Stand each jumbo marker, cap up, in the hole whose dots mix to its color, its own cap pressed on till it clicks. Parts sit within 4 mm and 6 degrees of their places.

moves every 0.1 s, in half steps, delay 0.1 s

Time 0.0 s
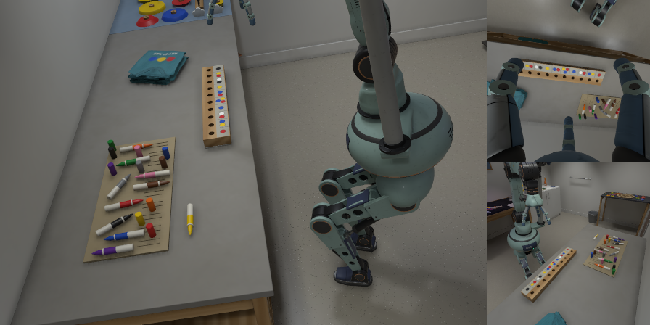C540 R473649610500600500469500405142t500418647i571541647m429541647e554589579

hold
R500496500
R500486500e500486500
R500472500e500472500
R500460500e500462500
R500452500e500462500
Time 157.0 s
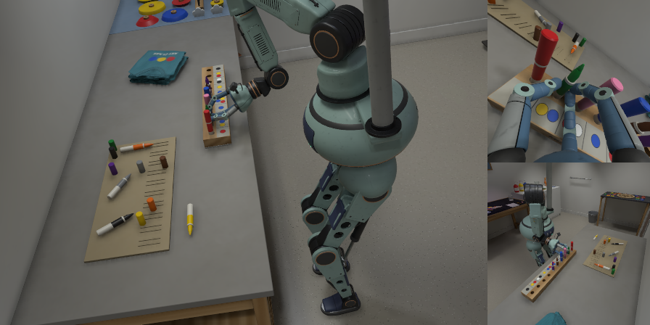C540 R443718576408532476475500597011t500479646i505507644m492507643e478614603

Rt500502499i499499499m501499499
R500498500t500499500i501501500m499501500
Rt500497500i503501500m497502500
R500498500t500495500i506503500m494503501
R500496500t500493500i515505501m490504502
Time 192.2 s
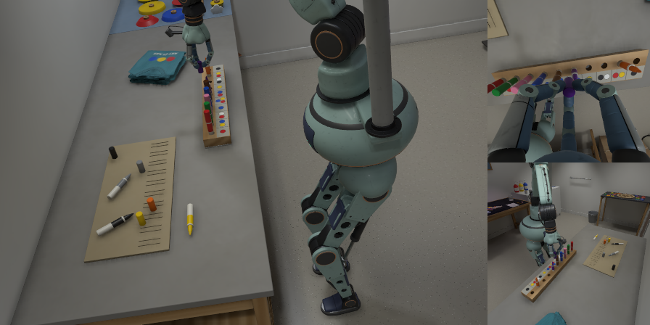C540 R438691621491600501557505582012t500486645i513507646m488507646e493573577

R502520504
hold
R500500500
Rt500522487m531484476
hold
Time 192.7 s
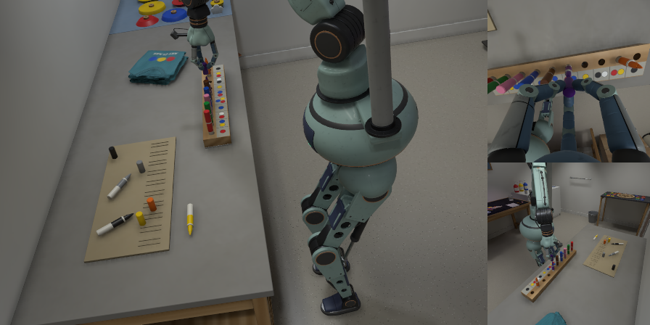C540 R439694622492600500557504582012t500486645i513507646m488507646e492574578

hold
R498512499502500501500
R498524496
R498528496502500501500
R498528499
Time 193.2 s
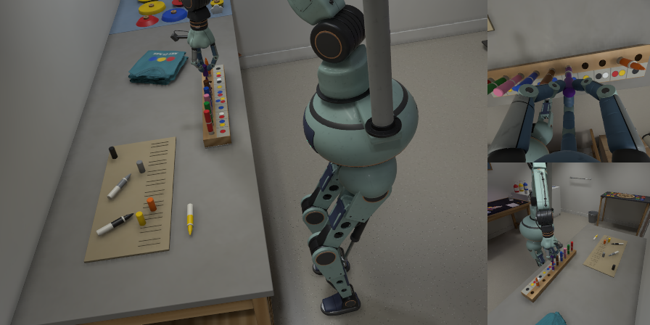C540 R438698621492600501557504582013t500486645i513507646m488507646e490576579

R500524500
R500522500
R500518500
R501514498
R501512498
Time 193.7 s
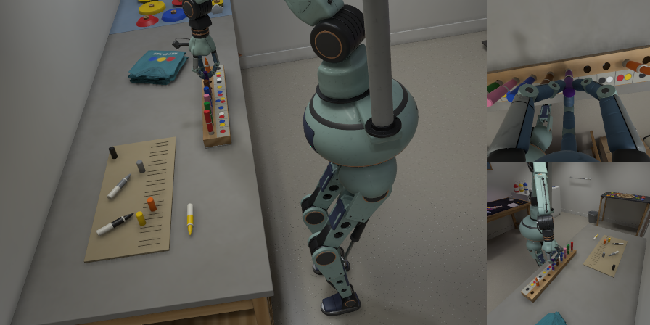C540 R438704621492600501557504582013t500486645i513507646m488507646e488579580

R500510500
R500510500
R500512500
hold
hold
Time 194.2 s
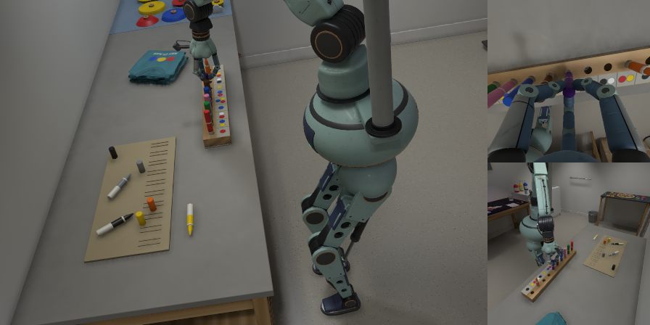C540 R438705621491600502557504582012t500486645i513507646m488507646e487579581

R500504500t500512494i482491490m517491490
R500500500t500501500i499500500m501500500
R500500500t500498500i502501500m498501500
R500500500t500496500i503502500m497502500
R500498500t500491500i507504500m493504500
R498492499t500490501i508505500m491505500
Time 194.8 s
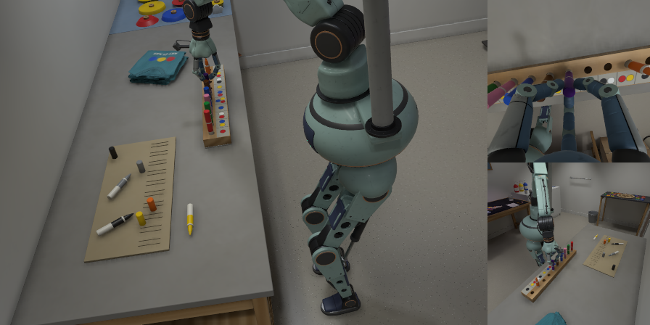C540 R438705621491600501557504582022t500481646i517509646m484510646e487579580

R500474493500498500500t500494501i506504500m494503500
R500456480500496500500i502502500
R498452442501488498500
R496458403502482497500
R497472382502476497500
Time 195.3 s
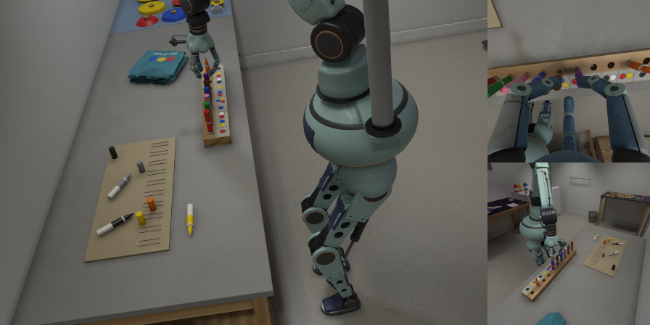C540 R438695610492600502551502586034t500475647i522513646m478513646e492571571

R498484374501474496500
R498494377501474496500
R496498376501474496500
R495502378501474496500
R496504373499472494500
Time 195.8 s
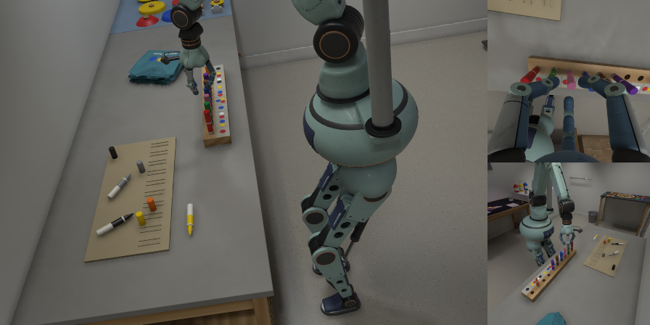C540 R436693576495600503528499596034t500475647i522513646m478513646e494566555

R496506376499472494500
R496508376500472497500
R495510378500474497500
R496512376500474497500
R496514376500472497500
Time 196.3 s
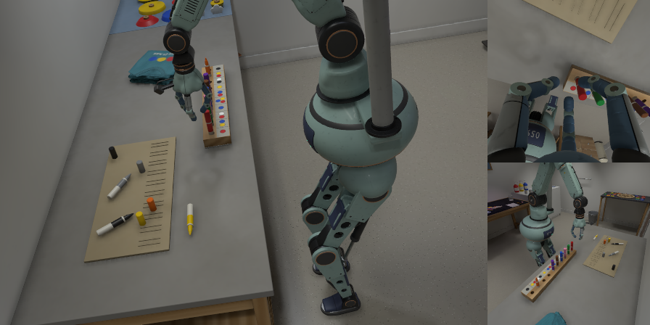C540 R435695542498600503503497600034t500475647i522513646m478513646e492566541

R496516376500472497500
R495518378500474497500
R496520376501474498500
R497522379501474498500
R496526380501474498500
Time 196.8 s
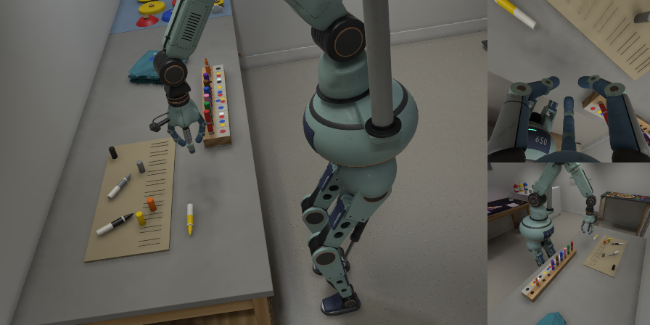C540 R434700509500600505478495597034t500475647i522513646m478513646e487572525

R496532380501472498500
R498536384501474498500
R496546386503474500500
R496558393503474500500
R498570422503476500500
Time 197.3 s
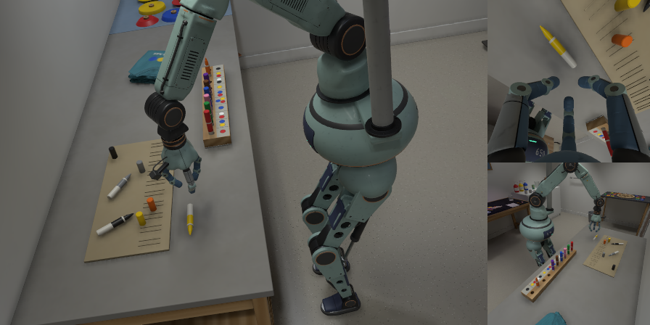C540 R433712478500600509454492589034t500475647i522513646m478513646e481585506

R500576453506476499500
R500562480504480501500
R500544493503486500500
R500522500500494500500
hold
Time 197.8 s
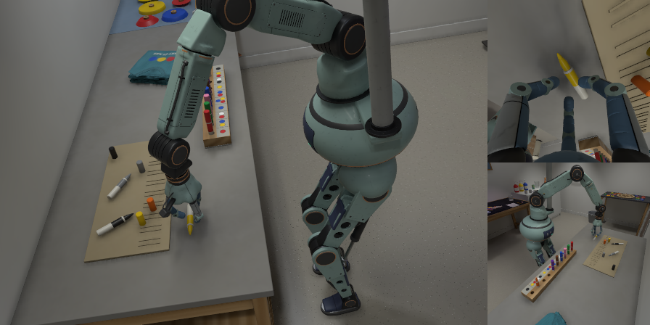C540 R432726471499599512441489580034t500475647i522513646m478513646e477597498

hold
hold
hold
R500502500
R498506499500502500500
R498510499
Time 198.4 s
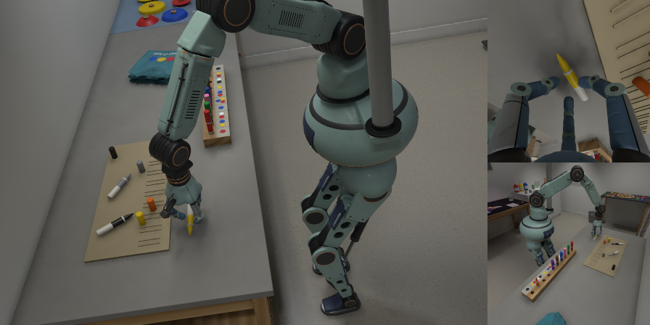C540 R432726471499599512442490581034t500475647i522513646m478513646e477597498

R499512502500504500500
R499512502
R500512500500502500500
R500512500
R500512500
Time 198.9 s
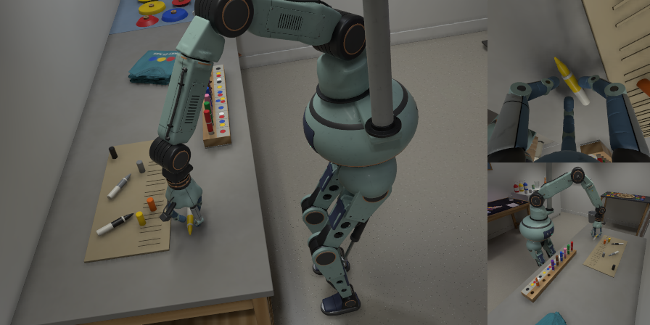C540 R432730471499599512444490582034t500475647i522513646m478513646e475600497

R500512500
R500512500
R500510500t500505500i496497500m503498500
R500500500
R499498502i496497500m503498500
